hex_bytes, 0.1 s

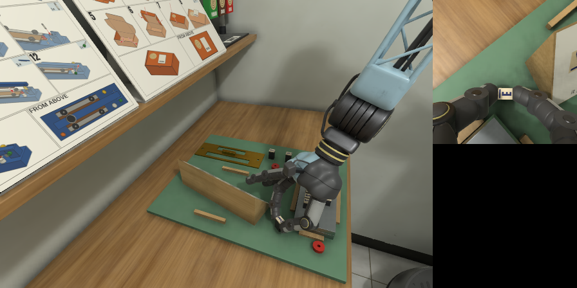R 119 461 353, -49 86 -15, -36 -4 93, 13, tips 0 -19 176, 30 121 160, 0 17 178, -30 121 160. Camera 511, -4 56 83, 100 8 0

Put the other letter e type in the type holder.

8268047C1800800800FFF80080F8058007DF81C8007F28028007F080E
